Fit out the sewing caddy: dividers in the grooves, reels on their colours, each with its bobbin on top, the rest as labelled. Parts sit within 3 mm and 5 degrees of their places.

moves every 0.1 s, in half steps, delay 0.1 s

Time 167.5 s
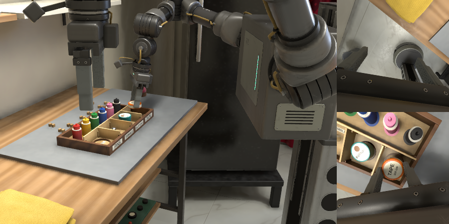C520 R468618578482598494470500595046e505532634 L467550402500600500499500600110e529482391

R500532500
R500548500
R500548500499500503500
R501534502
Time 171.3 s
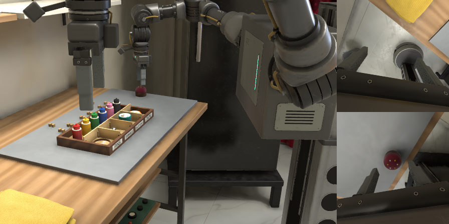C520 R470617650500600500471500596068e528535652 L467550402500600500499500600110e529482391

R500566500
R500558500
R500534500
hold
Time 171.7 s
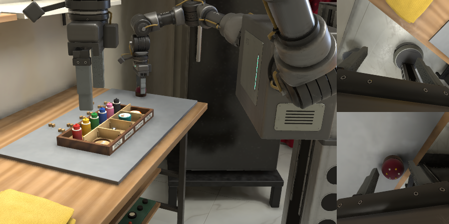C520 R469628650500600500471500596068e527539652 L467550402500600500499500600110e529482391

hold
R502498499500500500460
R500500500500500500460
R500500500500500500460
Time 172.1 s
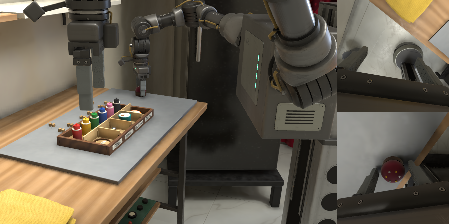C520 R470630650500600500471500596068e527540652 L467550401500600500499500600110e529482391

R500500500500500500460
R500500500500500500460
R500500500500500500490
R499496498500500500490
R498480488500500500490
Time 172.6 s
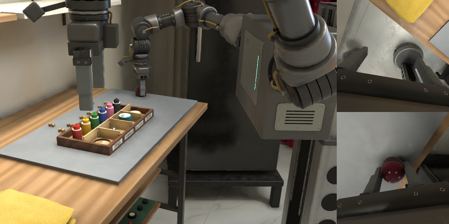C520 R469630650500600500471500596048e527540652 L467550401500600500499500600110e529482391

R495462474
R492448444500498500500e493472492
R486448416500498500500e482464483
R483454398500498500500
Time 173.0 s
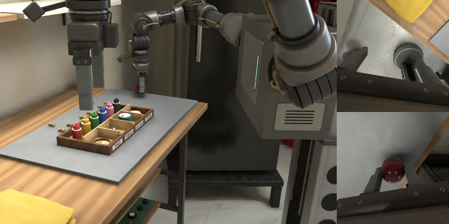C520 R469624644500600500470500595048e526537652 L467550402500600500499500600110e529482391

R482462392
R479468389e456470464
R481474386497498499500e448460452
R480478384e447462448
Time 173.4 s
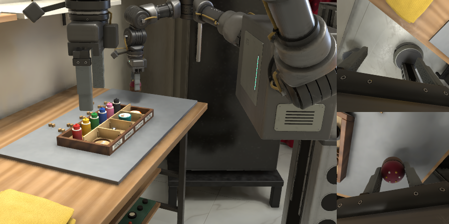C520 R464615620500600500469500595048e516529643 L467550402500600500499500600110e529482391

R480480384500498500500
R480482384500498500500
R481484386
R481488388498498501500
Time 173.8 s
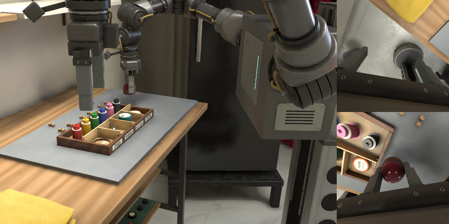C520 R461611600500600500468500595048e508525634 L467550401500600500499500600110e529482391

R481490386498496501500e448474422
R480492384e452464413
R480492384500498500500
R481494386
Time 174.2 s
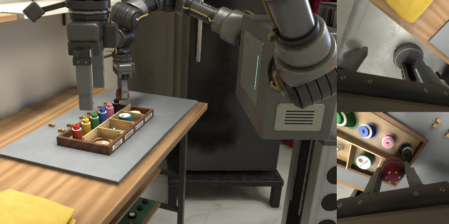C520 R457609576500600500466500594048e497520618 L467550402500600500499500600110e529483391

R480498384500498500500
R481500386
R480502384
R481506386498498501500
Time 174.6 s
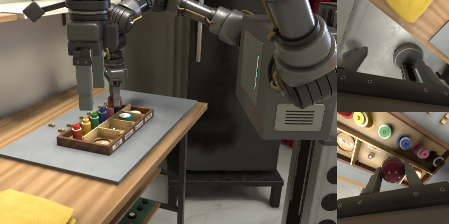C520 R453609553500600500465500594048e488519599 L467550402500600500499500600110e529482391

R481512386e474508393
R482522390500498500500e479516395
R481528401501498502500e483524400
R488534426
